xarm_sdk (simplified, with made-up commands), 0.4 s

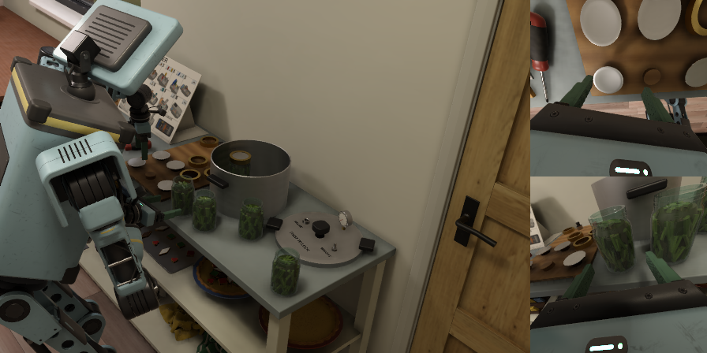R 346 85 52, 92 34 -20, 34 -94 -2, 92. L 361 418 81, 0 -1 -100, -6 -100 1, 86. Base. Camera -151 -1441 1082, 42 76 -49, 89 -44 7
right.set_servo_cartesian([345.6, 85.1, 52.2, -174.5, -78.3, 14.8])
right.set_gripper_position(708)
left.set_servo_cartesian([361.1, 418.1, 80.9, 179.7, -0.2, -3.2])
left.set_gripper_position(668)
base.move(0.0, 0.0, 0.0)

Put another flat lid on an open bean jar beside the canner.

right.set_servo_cartesian([345.7, 85.0, 52.2, -174.5, -78.4, 14.7])
left.set_servo_cartesian([348.9, 441.4, 62.1, 179.8, -0.3, -1.8])
base.move(-0.1, 0.0, 0.0)
